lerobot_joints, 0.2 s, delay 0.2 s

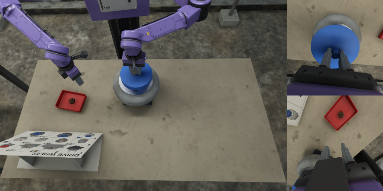R joints 132 45 43 105 -41 -83 119, 495 -236 207, 0 1 -100, -78 -62 0, 40. L joints 98 27 90 93 -45 -114 -89, 501 55 236, 0 0 -100, -21 -98 0, 26. Torso joints 730. Base. Camera 967 68 957, -42 1 -91, 10 99 -3
{"right_j1.pos": 132.0, "right_j2.pos": 45.3, "right_j3.pos": 43.2, "right_j4.pos": 105.5, "right_j5.pos": -41.0, "right_j6.pos": -83.2, "right_j7.pos": 119.3, "right_grip.pos": 42, "left_j1.pos": 97.9, "left_j2.pos": 26.6, "left_j3.pos": 89.8, "left_j4.pos": 92.6, "left_j5.pos": -45.3, "left_j6.pos": -114.0, "left_j7.pos": -88.6, "left_grip.pos": 28, "t1.pos": 730.5, "forward.pos": 0.0, "left.pos": 0.0, "turn_left.pos": 0.0}

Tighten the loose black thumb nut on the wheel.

{"right_j1.pos": 132.5, "right_j2.pos": 46.1, "right_j3.pos": 42.4, "right_j4.pos": 105.4, "right_j5.pos": -41.1, "right_j6.pos": -83.7, "right_j7.pos": 118.5, "right_grip.pos": 42, "left_j1.pos": 98.1, "left_j2.pos": 26.0, "left_j3.pos": 89.6, "left_j4.pos": 93.0, "left_j5.pos": -45.1, "left_j6.pos": -113.6, "left_j7.pos": -87.8, "left_grip.pos": 18, "t1.pos": 730.5, "forward.pos": -0.1, "left.pos": 0.0, "turn_left.pos": 0.0}
